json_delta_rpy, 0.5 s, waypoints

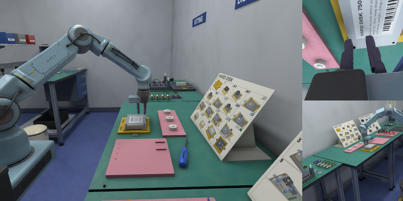R 388 -486 892, 0 0 -100, -5 100 0, 22. Base. Camera -508 -496 1219, 96 -3 -29, -3 -100 0

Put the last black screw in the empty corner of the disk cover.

{"arm": {"position": {"x": -107.4, "y": 27.4, "z": 16.6}, "rotation": {"roll": -0.2, "pitch": 0.4, "yaw": 37.8}}}
